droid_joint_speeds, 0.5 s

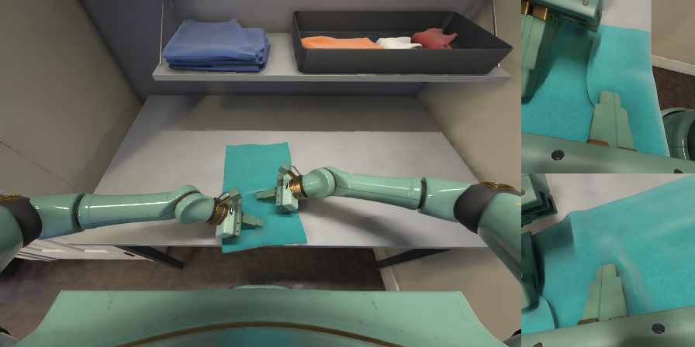R joints 58 37 -92 97 -90 25 -56, 412 0 18, 8 82 -57, 100 -9 1, 0. L joints 54 43 -94 113 -116 29 -37, 323 7 23, 0 -79 -62, -100 0 1, 0. Torso joints 339. Base. Head 0 56. Camera 136 0 563, 56 0 -83, 0 -100 0

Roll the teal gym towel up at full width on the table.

[0.02, -0.07, 0.06, -0.15, 0.09, 0.08, -0.09, 1.00, 0.00, 0.00, 0.00, 0.00, 0.00, 0.00, 0.00, 1.00, 0.000, 0.000, 0.000, 0.000, 0.00, 0.00]
